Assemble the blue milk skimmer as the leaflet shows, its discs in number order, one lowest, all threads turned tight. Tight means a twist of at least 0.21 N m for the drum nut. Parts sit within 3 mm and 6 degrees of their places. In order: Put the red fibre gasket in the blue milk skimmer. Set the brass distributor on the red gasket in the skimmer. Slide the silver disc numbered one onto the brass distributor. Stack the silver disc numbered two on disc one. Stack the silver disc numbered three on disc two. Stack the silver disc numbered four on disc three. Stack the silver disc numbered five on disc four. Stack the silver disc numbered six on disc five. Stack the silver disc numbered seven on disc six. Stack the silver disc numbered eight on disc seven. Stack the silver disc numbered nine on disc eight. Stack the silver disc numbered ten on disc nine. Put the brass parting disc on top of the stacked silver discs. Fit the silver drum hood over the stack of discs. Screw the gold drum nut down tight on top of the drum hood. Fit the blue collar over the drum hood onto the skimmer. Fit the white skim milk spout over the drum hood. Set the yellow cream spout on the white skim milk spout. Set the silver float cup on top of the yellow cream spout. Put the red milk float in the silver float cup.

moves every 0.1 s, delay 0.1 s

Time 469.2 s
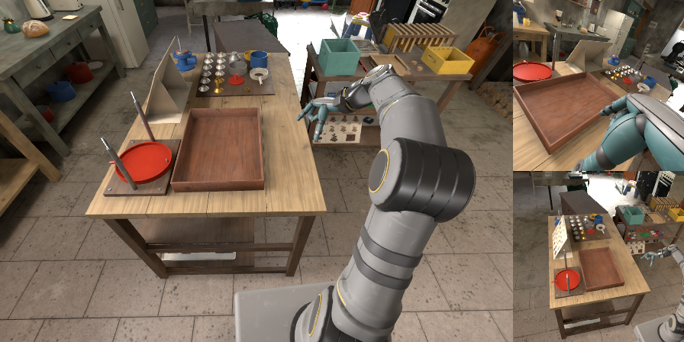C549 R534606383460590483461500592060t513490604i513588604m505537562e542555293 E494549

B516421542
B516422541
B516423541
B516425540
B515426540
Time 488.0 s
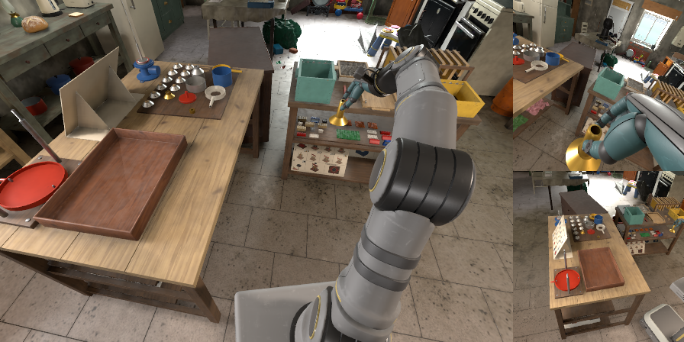C549 R559595395459591510522500598007t513526604i513553605m505538552e545554293 E494549

B495503493
B499502498
B499504499
B497507498
B496511497
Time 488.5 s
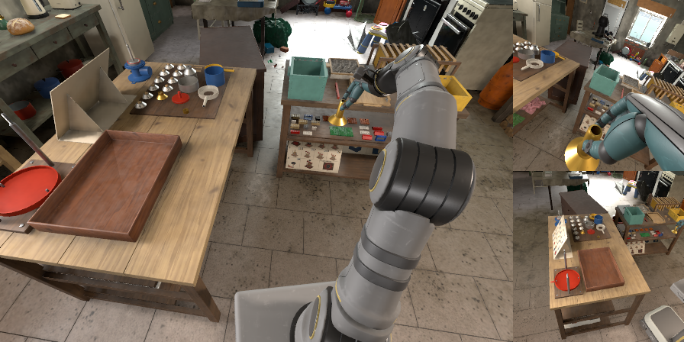C549 R559595395459591509522500598007t513526604i513553605m505538552e544554292 E494549

B495514496
B494517495
B493521494
B492525493
B491528492
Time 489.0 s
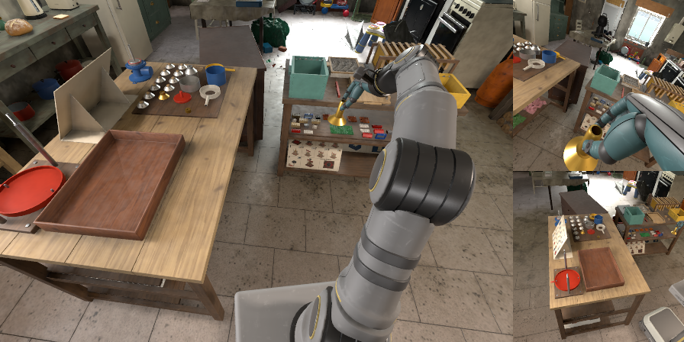C549 R559595395459591509522500598007t513526604i513553605m505538552e544554293 E494549

B489531491
B488534490
B487537489
B486540488
B485543487
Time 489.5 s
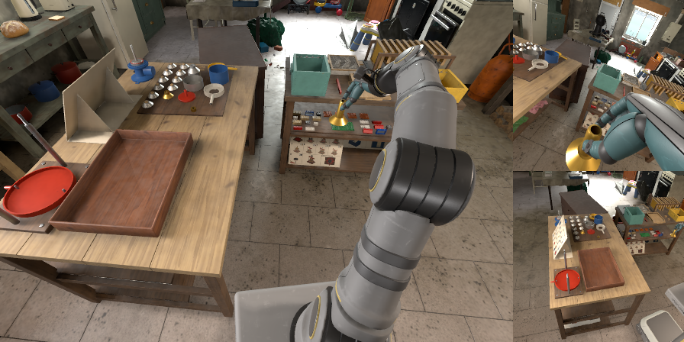C549 R559595395459591509522500598007t513526604i513553605m505538552e544554293 E494549

B485546487
Rt503513496 B484549486
B483551485
B481554484
B481556484
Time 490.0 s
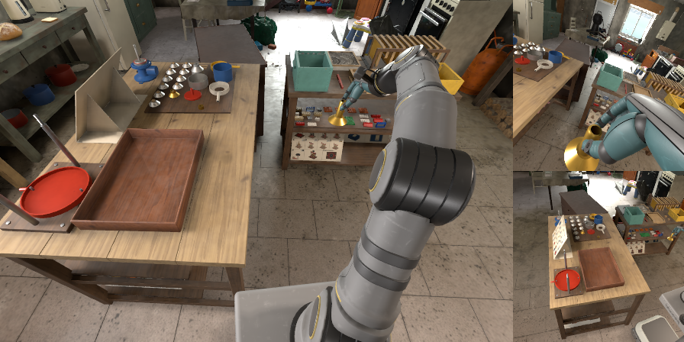C549 R559595395459591509522500598007t514526604i513553605m505538552e545554293 E494549

B480559483
B479561482
B478564481
B478565481
B478567481
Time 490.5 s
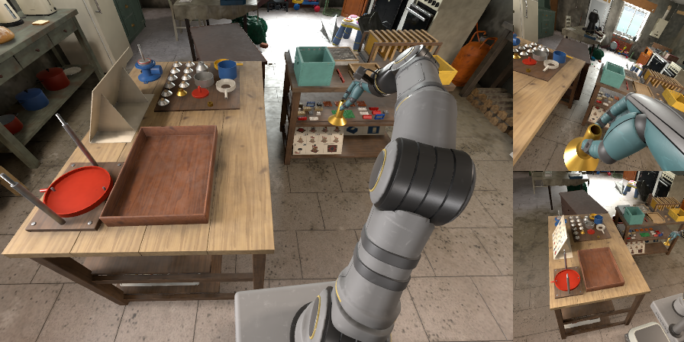C549 R559595395459591509522500598007t514526604i513553605m505538552e544554293 E494549

B477569480
B477571479
B476572479
B476573479
B475574479
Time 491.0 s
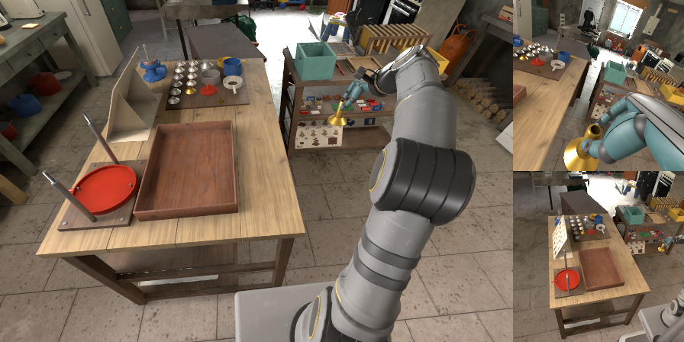C549 R559595395459591509522500598007t514526604i513553605m505538552e545554293 E494549

B475575478
B475576478
Rt500513496 B475577477
B474577477
B474578477
